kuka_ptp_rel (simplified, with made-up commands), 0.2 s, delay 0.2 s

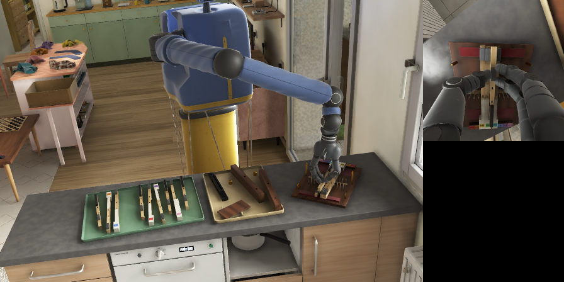R joints 97 -14 -117 69 -70 16 -51, 751 276 88, -2 -9 -100, -71 -70 7, 4, tips 0 -14 176, 15 13 177, -15 13 178. Torso joints 857. Base. Camera 2220 -521 1131, -87 19 -45, 26 96 -8

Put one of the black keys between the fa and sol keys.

PTP_REL {A1 -0.48, A2 -0.84, A3 -0.74, A4 -1.12, A5 -0.26, A6 0.28, A7 -0.74}
GRIP(0.0)
